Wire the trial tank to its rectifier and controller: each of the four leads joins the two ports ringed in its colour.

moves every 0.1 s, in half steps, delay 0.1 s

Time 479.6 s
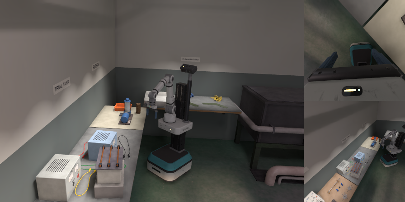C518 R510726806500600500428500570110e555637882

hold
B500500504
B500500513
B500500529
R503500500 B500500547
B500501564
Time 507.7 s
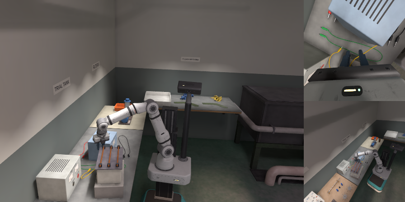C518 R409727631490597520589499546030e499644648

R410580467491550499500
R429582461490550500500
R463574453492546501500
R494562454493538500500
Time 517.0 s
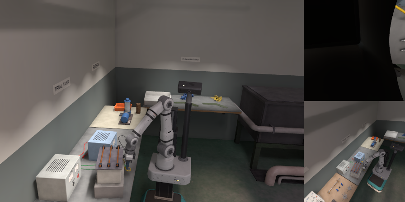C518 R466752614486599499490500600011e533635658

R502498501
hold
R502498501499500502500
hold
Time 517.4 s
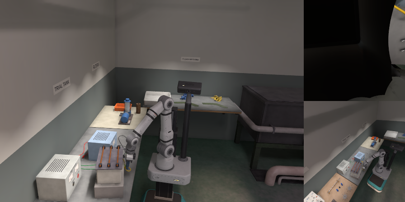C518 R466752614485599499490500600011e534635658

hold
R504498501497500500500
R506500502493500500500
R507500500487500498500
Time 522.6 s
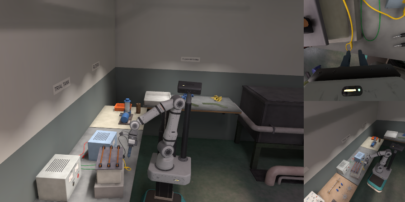C518 R465729627484594471493528596024e556636667

R384458527510504503500
R376468511510504503500
R372478499509504504500
R369484494509504504503
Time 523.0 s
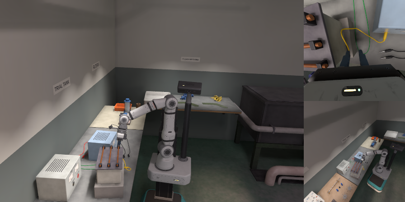C518 R441722630482596478495522598027e537635662

R370490492509502504500
R368498491509502504500
R372510489509502504500
R373524487511500505500
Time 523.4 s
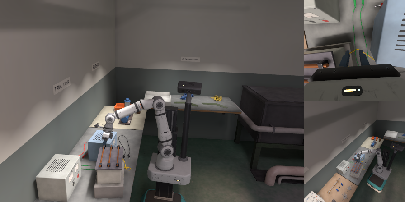C518 R414721628480597485496515599030e514638657

R378540488511498505500
R382554489509496504500
R387564489508496506500
R391568490508494506500
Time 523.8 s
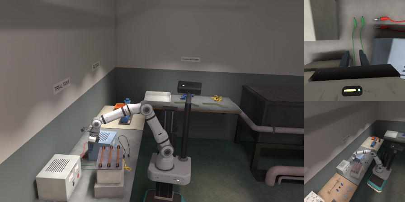C518 R391731626478597491494508599030e491648651

R396568494508494506500
R405566495508492506500
R420556498506494505500
R435546497505494504500
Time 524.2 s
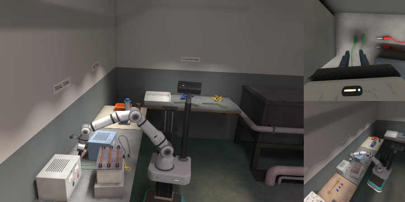C518 R371744625476597495489502599030e473661648

R454532499503496502500
R471522499503498502500
R486510499
hold
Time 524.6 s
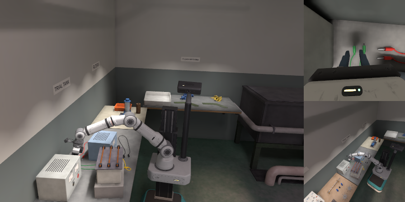C518 R364749625475597497487500599030e467667646

hold
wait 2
R501520498500504500491
R503542500500508500500
R504558498500508500500
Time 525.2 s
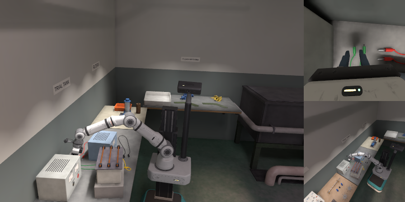C518 R364752625474597497489500599028e466668646

R501554498500506500500
R501542498500504500500
R500528500
R500512500
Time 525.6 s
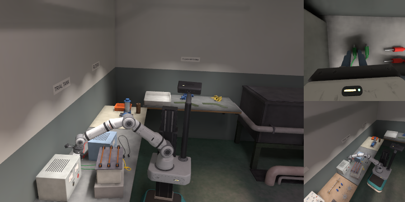C518 R365762624474597498493500600021e464671645

hold
hold
R499502502500500500479
hold
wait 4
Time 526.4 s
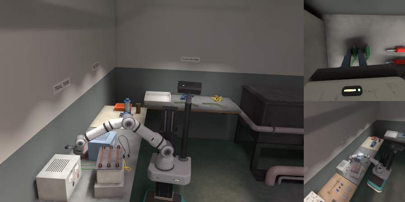C518 R365762624474597498493500600018e464671645

hold
hold
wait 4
R502480501
R506456502
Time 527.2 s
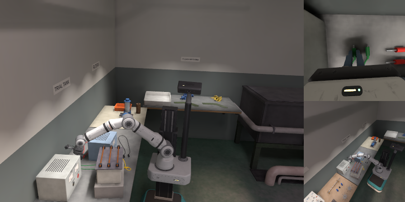C518 R365762625474597498493500600011e465671645

R529424504500502500500
R557410507500504500500
R583404508500506500500
R596406511500506500500
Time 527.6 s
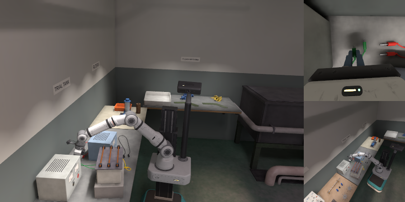C518 R375745626474596499495500600011e476659647

R602412513501506498500
R608416514501506498500
R611422514501506498500
R615426515
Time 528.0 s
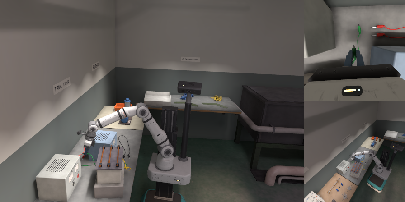C518 R396728629473596500500500600011e498644651

R620440515
R627456516500498497500
R631478514500494497500
R635492514500492497500
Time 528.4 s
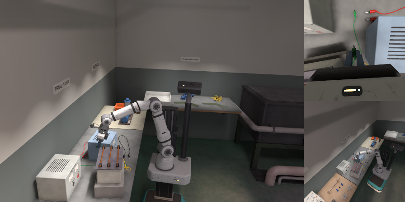C518 R417718631474596500499500600011e522636657

R637506513500490500500
R637514513500490500500
R635526509501492498500
R629538503500494497500
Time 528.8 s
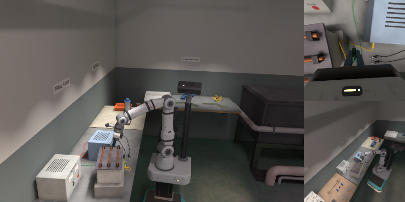C518 R445720634473596498493500600011e547635665

R616550483500494497500
R600560461
R571566436
R549568419
